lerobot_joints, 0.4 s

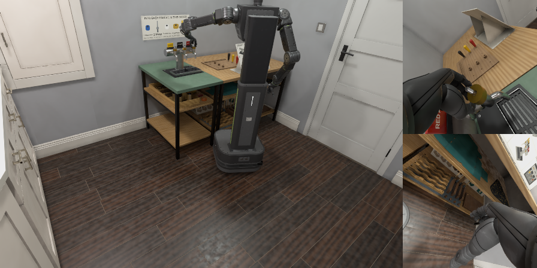R joints -40 13 0 83 1 -11 -2, 166 -297 660, -8 -19 -98, 99 13 -10, 81, tips 13 -10 103, 18 89 104, 3 90 105, -11 90 102, -24 88 86. L joints 54 63 -63 65 114 -60 -71, 544 420 987, 1 0 -100, -54 84 -1, 13, tips 7 -29 102, 19 -61 105, 4 -49 102, -9 -35 47, -18 -35 42. Torso joints 863. Base. Camera -1794 636 1515, 83 -12 -55, -12 -99 5
{"right_j1.pos": -40.0, "right_j2.pos": 12.9, "right_j3.pos": 0.1, "right_j4.pos": 83.3, "right_j5.pos": 1.3, "right_j6.pos": -11.0, "right_j7.pos": -1.6, "right_grip.pos": 100, "right_thumb_x.pos": 12.7, "right_thumb_y.pos": -10.4, "right_thumb_z.pos": 103.3, "right_index_x.pos": 17.7, "right_index_y.pos": 89.0, "right_index_z.pos": 104.2, "right_middle_x.pos": 3.4, "right_middle_y.pos": 89.7, "right_middle_z.pos": 105.3, "right_ring_x.pos": -10.5, "right_ring_y.pos": 90.0, "right_ring_z.pos": 102.2, "right_little_x.pos": -23.6, "right_little_y.pos": 87.9, "right_little_z.pos": 85.7, "left_j1.pos": 53.6, "left_j2.pos": 63.0, "left_j3.pos": -63.2, "left_j4.pos": 65.0, "left_j5.pos": 113.9, "left_j6.pos": -60.2, "left_j7.pos": -71.4, "left_grip.pos": 16, "left_thumb_x.pos": 6.8, "left_thumb_y.pos": -29.2, "left_thumb_z.pos": 101.7, "left_index_x.pos": 18.9, "left_index_y.pos": -61.0, "left_index_z.pos": 105.4, "left_middle_x.pos": 4.3, "left_middle_y.pos": -48.6, "left_middle_z.pos": 102.3, "left_ring_x.pos": -8.5, "left_ring_y.pos": -35.5, "left_ring_z.pos": 46.8, "left_little_x.pos": -18.3, "left_little_y.pos": -35.2, "left_little_z.pos": 42.5, "t1.pos": 862.6, "forward.pos": 0.0, "left.pos": 0.0, "turn_left.pos": 0.0}

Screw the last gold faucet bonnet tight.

{"right_j1.pos": -40.3, "right_j2.pos": 13.1, "right_j3.pos": 0.1, "right_j4.pos": 83.1, "right_j5.pos": 1.5, "right_j6.pos": -10.3, "right_j7.pos": -1.5, "right_grip.pos": 100, "right_thumb_x.pos": 12.5, "right_thumb_y.pos": -10.3, "right_thumb_z.pos": 103.3, "right_index_x.pos": 17.8, "right_index_y.pos": 89.0, "right_index_z.pos": 104.3, "right_middle_x.pos": 3.3, "right_middle_y.pos": 89.6, "right_middle_z.pos": 105.3, "right_ring_x.pos": -10.6, "right_ring_y.pos": 89.9, "right_ring_z.pos": 102.2, "right_little_x.pos": -23.7, "right_little_y.pos": 87.8, "right_little_z.pos": 85.8, "left_j1.pos": 53.1, "left_j2.pos": 64.3, "left_j3.pos": -63.3, "left_j4.pos": 68.0, "left_j5.pos": 114.2, "left_j6.pos": -60.5, "left_j7.pos": -71.0, "left_grip.pos": 0, "left_thumb_x.pos": 11.8, "left_thumb_y.pos": -39.6, "left_thumb_z.pos": 99.2, "left_index_x.pos": 18.8, "left_index_y.pos": -49.9, "left_index_z.pos": 103.5, "left_middle_x.pos": 4.1, "left_middle_y.pos": -45.9, "left_middle_z.pos": 101.6, "left_ring_x.pos": -8.7, "left_ring_y.pos": -36.2, "left_ring_z.pos": 47.0, "left_little_x.pos": -17.8, "left_little_y.pos": -34.7, "left_little_z.pos": 42.7, "t1.pos": 862.8, "forward.pos": -0.2, "left.pos": 0.0, "turn_left.pos": 0.0}
